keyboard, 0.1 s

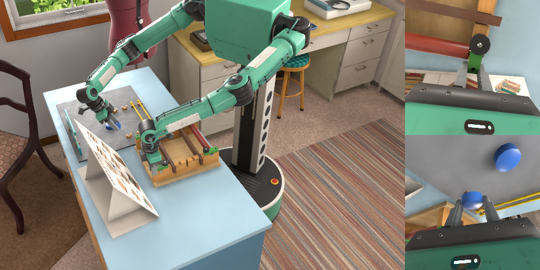R -397 1190 1463, 48 88 6, -13 0 99, 40. L -198 1184 1165, 1 100 1, 43 0 -90, 20. Base. Camera 1267, 0 65 76, 100 0 0

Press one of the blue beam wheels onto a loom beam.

R> d3 r2 k1 q3 j2 x10 L> x20
